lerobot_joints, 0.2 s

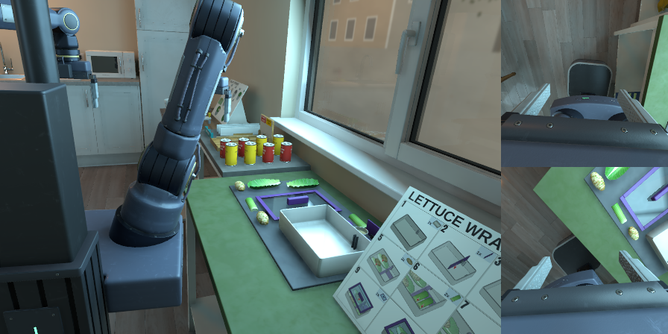R joints 10 -6 7 101 -19 84 27, 338 -315 317, 0 1 -100, -47 -88 -1, 110. L joints -37 13 -2 91 -16 88 37, 368 83 344, 0 0 -100, 0 -100 0, 110. Torso joints 481. Base. Camera -677 -254 530, 92 -18 -35, -18 -98 5
{"right_j1.pos": 10.1, "right_j2.pos": -5.8, "right_j3.pos": 7.4, "right_j4.pos": 100.6, "right_j5.pos": -19.1, "right_j6.pos": 84.5, "right_j7.pos": 26.8, "right_grip.pos": 100, "left_j1.pos": -36.8, "left_j2.pos": 12.6, "left_j3.pos": -1.6, "left_j4.pos": 91.2, "left_j5.pos": -15.9, "left_j6.pos": 88.2, "left_j7.pos": 37.4, "left_grip.pos": 100, "t1.pos": 481.3, "forward.pos": 0.0, "left.pos": 0.0, "turn_left.pos": 0.0}

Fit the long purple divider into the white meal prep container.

{"right_j1.pos": 16.0, "right_j2.pos": -9.5, "right_j3.pos": 1.6, "right_j4.pos": 101.6, "right_j5.pos": -19.4, "right_j6.pos": 83.0, "right_j7.pos": 33.4, "right_grip.pos": 100, "left_j1.pos": -36.8, "left_j2.pos": 12.7, "left_j3.pos": -1.6, "left_j4.pos": 91.1, "left_j5.pos": -15.9, "left_j6.pos": 88.2, "left_j7.pos": 37.4, "left_grip.pos": 100, "t1.pos": 481.3, "forward.pos": 0.0, "left.pos": 0.0, "turn_left.pos": 0.0}
